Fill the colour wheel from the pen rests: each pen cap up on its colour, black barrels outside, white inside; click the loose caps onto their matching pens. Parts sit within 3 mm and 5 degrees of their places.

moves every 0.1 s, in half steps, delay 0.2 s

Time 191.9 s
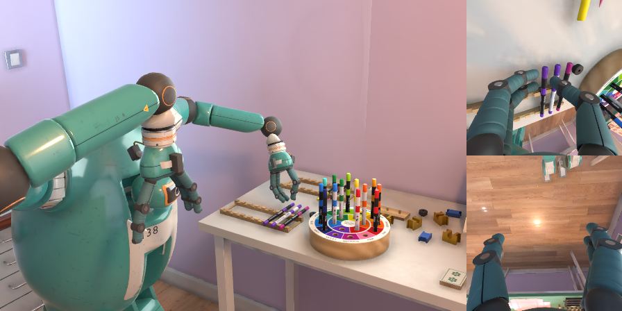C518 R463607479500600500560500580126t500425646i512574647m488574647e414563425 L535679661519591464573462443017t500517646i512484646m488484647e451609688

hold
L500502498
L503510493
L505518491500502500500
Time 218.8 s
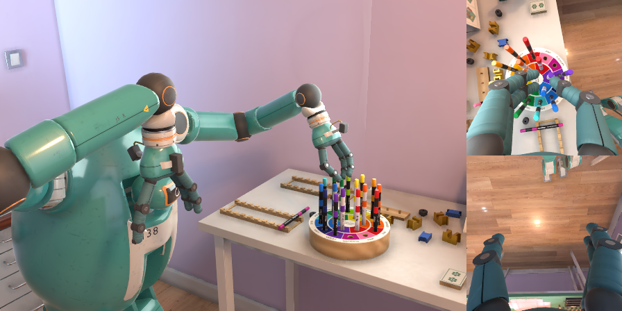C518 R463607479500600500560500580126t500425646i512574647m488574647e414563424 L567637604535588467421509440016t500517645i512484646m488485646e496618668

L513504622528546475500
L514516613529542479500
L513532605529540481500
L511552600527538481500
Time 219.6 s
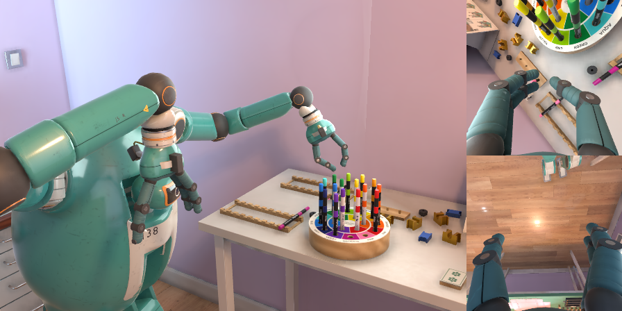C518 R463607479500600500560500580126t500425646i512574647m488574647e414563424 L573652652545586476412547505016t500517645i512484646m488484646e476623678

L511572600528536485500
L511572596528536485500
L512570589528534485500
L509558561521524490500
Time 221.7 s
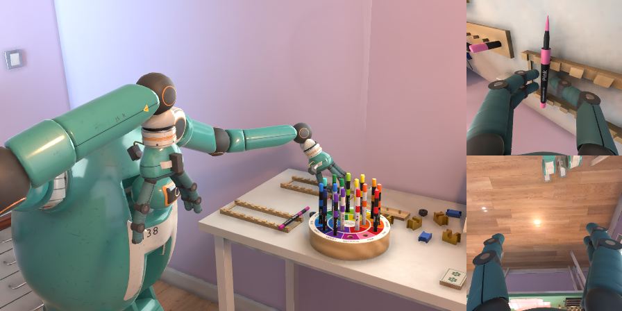C518 R463607479500600500560500580126t500425646i512574647m488574647e414563424 L579684682551584483432551553016t500517645i512484646m488484646e477633673

Lt500496500i500504500m500504500
Lt500495500m500505500
Li500504500
Li500505500m500505500
Lt500498499i500501499m500502499
Lt500495497i500503498m500504498
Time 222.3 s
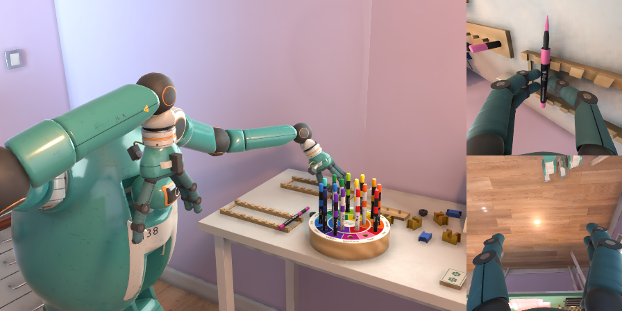C518 R463607479500600500560500580126t500425646i512574647m488574647e414563424 L579684682551584483432551553009t500514646i512487647m488488647e477633673

L500498500t500493497i500504498m500504498
L500484500
L500468500
L501454496498498498500
L506444487495498497500m500505498
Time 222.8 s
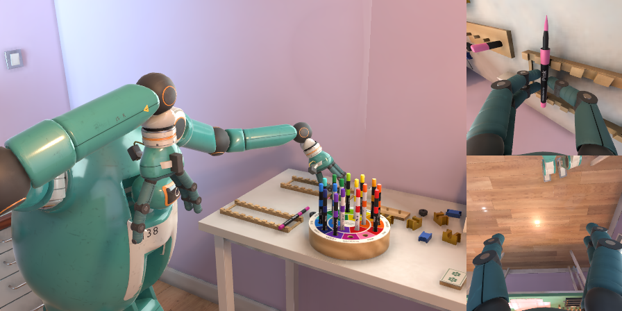C518 R463607479500600500560500580126t500425646i512574647m488574647e414563424 L579682682551584483432551553008t500513645i512487646m488488646e477631674

L516436463488494488500
L524430439480488479500
L521424423475476474500
L516416416475466472500
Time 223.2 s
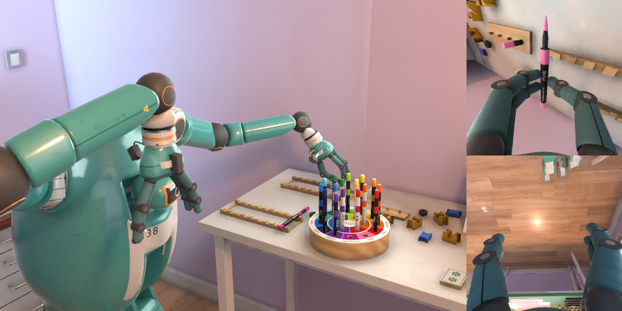C518 R463607479500600500560500580126t500425646i512574647m488574647e414563424 L582669676557580480434559546008t500513645i512487646m488488646e475631676

L509412411475460472500
L504412408473456474500
L501418402472454479500e512546465
L504424398468454481500e540552448
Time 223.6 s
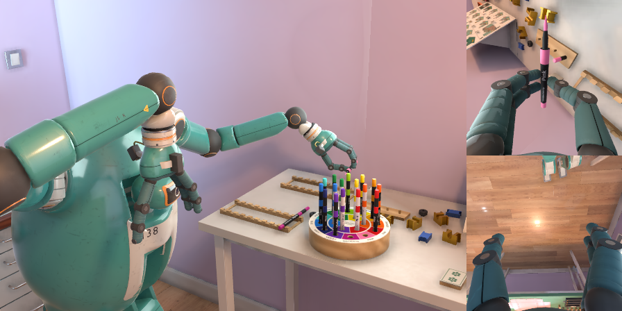C518 R463607479500600500560500580126t500425646i512574647m488574647e414563424 L585651658576563484439578517008t500513645i512487646m488488646e470637674

L509434391464456482500e559554431
L514452386462456482500
L520462381458458481500
L523476378454460480500
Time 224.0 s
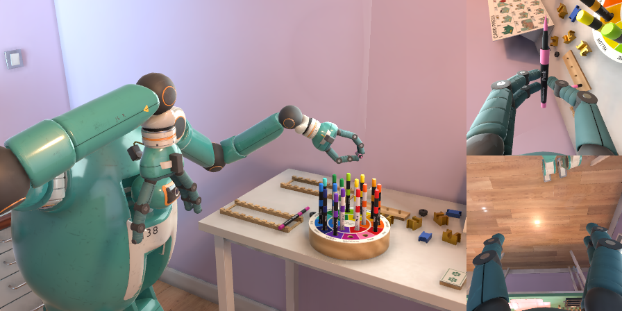C518 R463607479500600500560500580126t500425646i512574647m488574647e414563425 L586635635587549499452585479008t500513645i512487646m488488646e481649660

L529478377451462476500
L533478376449462475500
L536480380442462472500
L536484384438460468500
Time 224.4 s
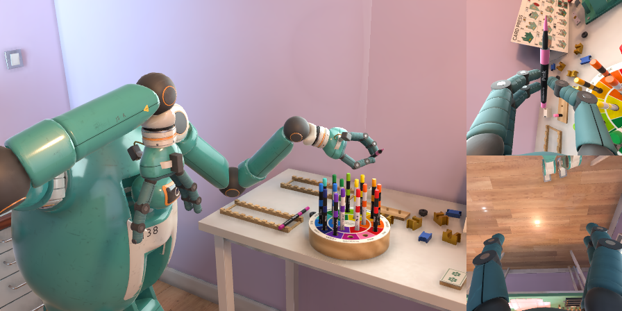C518 R463607479500600499560500580126t500425646i512574647m488574647e414563425 L591630613592538509473578443008t500513645i512487646m488488646e491658638

L533496399437458464500e499510348
L528506418438456462500e487500368
L515518445442454461500e479498390
L496526464449452462500e476496411
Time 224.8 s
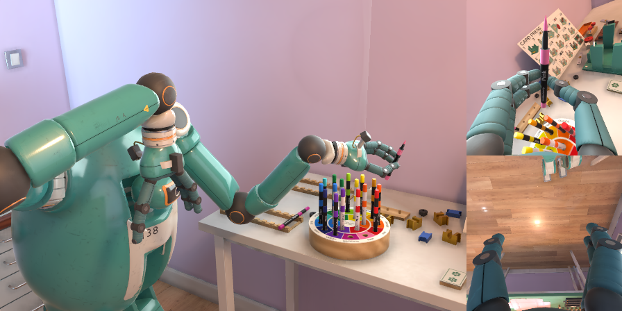C518 R463607479500600499560500580126t500425646i512574647m488574647e414563425 L599626586594522525515540410008t500513645i512487646m488488646e495662596

L465536486460448468500
L433534502470448477500
L412532509484456493500
L411532514497466509500
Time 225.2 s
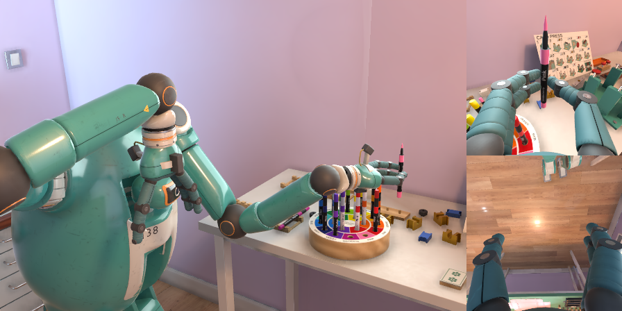C518 R463607479500600500560500580126t500425646i512574647m488574647e414563425 L595632580584513552552500415008t500513645i512487646m488488646e488662579

L435538513502480512500
L467546510501490508500
L487564506
L496574503
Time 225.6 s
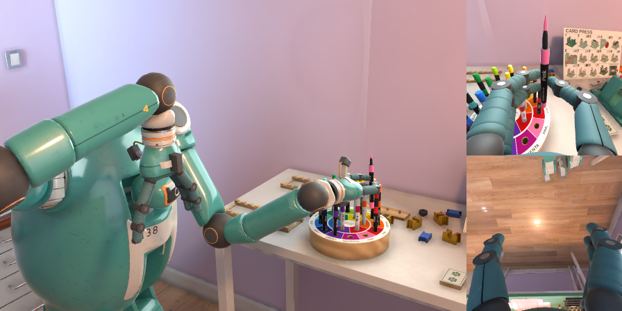C518 R463607479500600500560500580126t500425646i512574647m488574647e414563425 L579640582572517567568499427008t500513645i512487646m488488646e480665576

L500564502
L500542502
L500520502
hold
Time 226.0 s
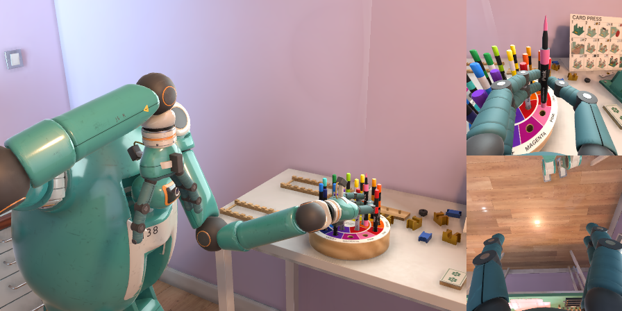C518 R463607479500600500560500580126t500425646i512574647m488574647e414563425 L579653583571517568569500428008t500513645i512487646m488488646e476667578

L500500500
hold
L500502500
L500508498503500504500
L502516498505500505500
L502518498
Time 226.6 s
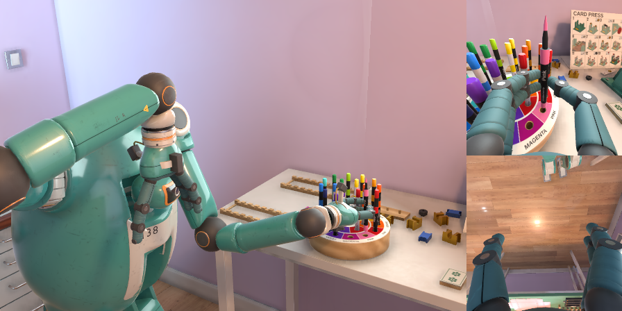C518 R463607479500600500560500580126t500425646i512574647m488574647e414563425 L579655583571518568569500428008t500513645i512487646m488488646e476668578

L500516500
L500516500
L500518500498500502500
L500522500490500512500
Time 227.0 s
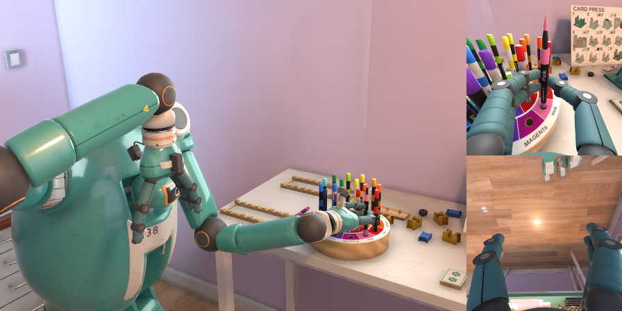C518 R463607479500600500560500580126t500425646i512574647m488574647e414563425 L579659582571518569569503428008t500513645i512487646m488488646e475668579

L500526500481498520500
L500528500478498522500
L500530500478500522500
L500526500483500517500
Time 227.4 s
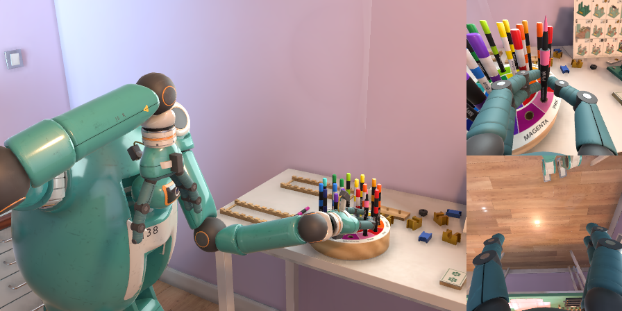C518 R463607479500600500560500580126t500425646i512574647m488574647e414563425 L579664582568530567570503428008t500513645i512487646m488488646e476666576

L500520500490500510500
L500512498495500505500t500496499i500505498m500503499
hold
hold
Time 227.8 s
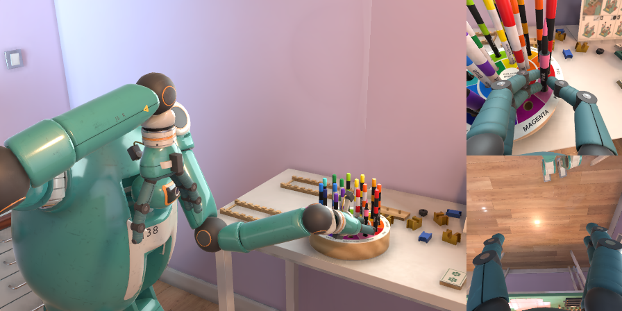C518 R463607479500600500560500580126t500425646i512574647m488574647e414563425 L579670582564545563569503428007t500512645i512487646m488490646e476665574

hold
L500500502t500497499i500503499m500501500
L500498502t500500499i500500501m500499500
L500496502t500502500i500498500m500498500
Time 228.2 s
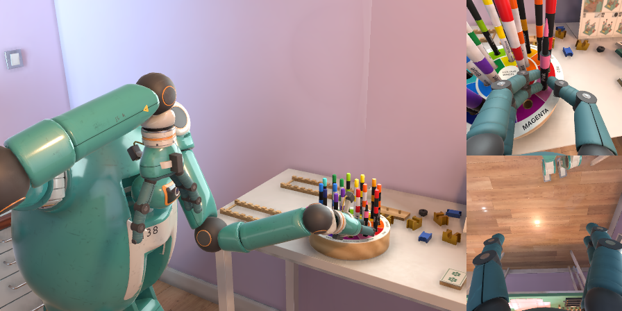C518 R463607479500600500560500580126t500425646i512574647m488574647e414563425 L579670582563545563569503428007t500512645i512487646m488490646e476665574

L500490500t500503500i500497500m500497500
L500478500m500497500
L500464500t500502500
L500444500t500502500m500498500e519488495
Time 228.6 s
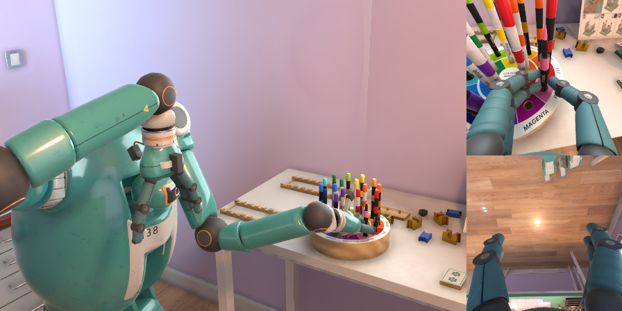C518 R463607479500600500560500580126t500425646i512574647m488574647e414563425 L579667582563545563569503428012t500515645i512485647m488487646e477665574

L500422498m500498501e527482491
L500398500m500498501
L500390502
L503410508501498504500m500499500
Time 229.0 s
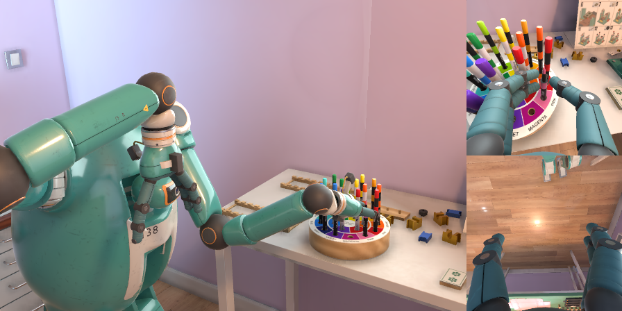C518 R463607479500600500560500580126t500425646i512574647m488574647e413563425 L578651582564545563569503428015t500517645i512484647m488485646e482661571

L505442517501498506500
L513470538502500514500
L519486564502500522500
L524494589497500531500
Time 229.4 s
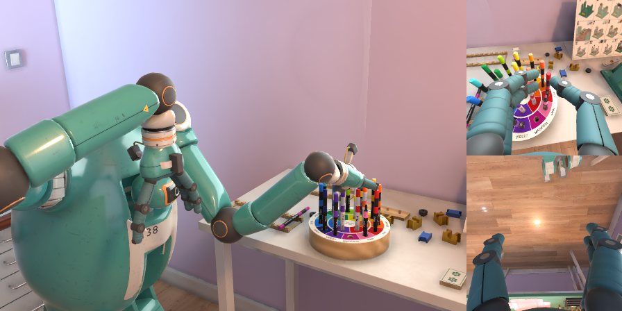C518 R463607479500600500560500580126t500425646i512574647m488574647e414563425 L580637587560548563569508428016t500517645i512484647m488484646e490655569

L526498611494504538500
L523500620491510540500e569470555
L520500622487514539500e564464550
L514504623480520534500e558458543
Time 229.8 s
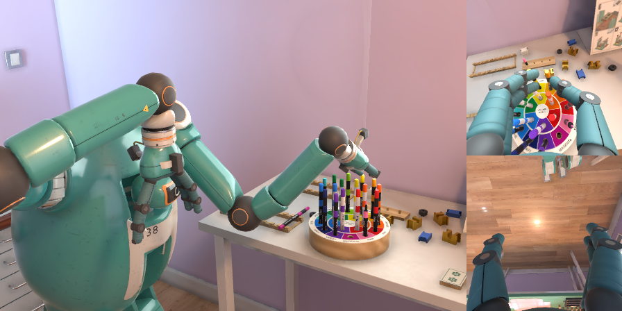C518 R463607479500600500560500580126t500425646i512574647m488574647e414563425 L585637609547565560563523426016t500517645i512484647m488484646e503650577

L507510621475528529500e551452538
L502534615469536522500e537472550
L500554606467542510500
L496566592469546495500
